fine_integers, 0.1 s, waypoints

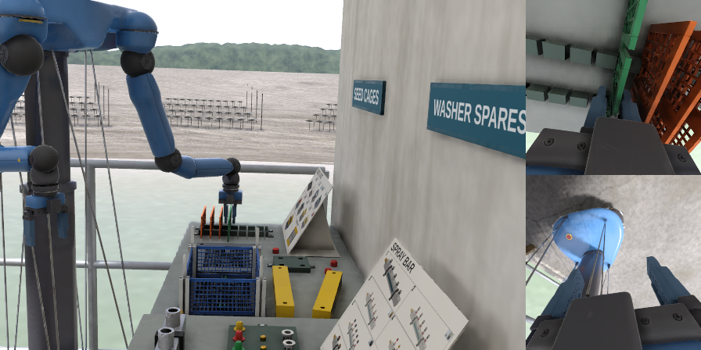R 165 -215 995, 0 0 -100, 0 -100 0, 94. L 161 650 874, 0 0 -100, -82 -57 0, 22. Base. Camera 1493 -1158 1459, -54 83 -17, 83 55 4
16483,-21545,99491,31413,0,-4,9400,16053,64991,87356,27792,-14568,-31,2150,0,0,0

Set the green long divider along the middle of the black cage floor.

16540,-21601,99486,31415,1,-4,9400,16176,64826,87175,27790,-14578,-5,2150,-13,-11,-1
